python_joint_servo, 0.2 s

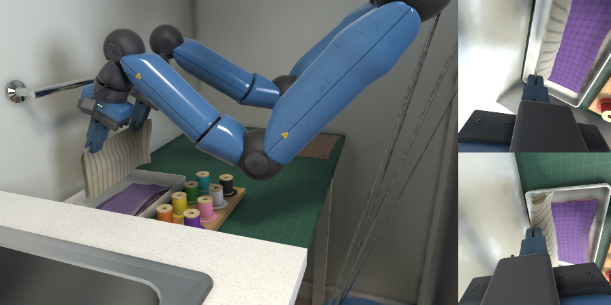R joints -32 44 79 -15 -99 118, 663 82 177, 46 -2 -89, -89 3 -46, 2. L joints 4 33 101 3 -106 -95, 667 248 177, 47 -2 -88, -88 3 -47, 2. Torso joints 583. Base. Camera 148 891 437, 30 -89 -35, -95 -31 -3
right.servo_j([-0.562, 0.774, 1.372, -0.270, -1.732, 2.063])
right.gripper.move(0.002)
left.servo_j([0.074, 0.575, 1.756, 0.054, -1.846, -1.650])
left.gripper.move(0.002)
torso.move(0.583)
base.move(0.000, 0.000, 0.000)

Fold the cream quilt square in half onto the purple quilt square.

right.servo_j([-0.583, 0.822, 1.264, -0.278, -1.677, 2.115])
right.gripper.move(0.000)
left.servo_j([0.114, 0.601, 1.692, 0.078, -1.812, -1.690])
left.gripper.move(0.000)
base.move(0.000, 0.000, 0.001)
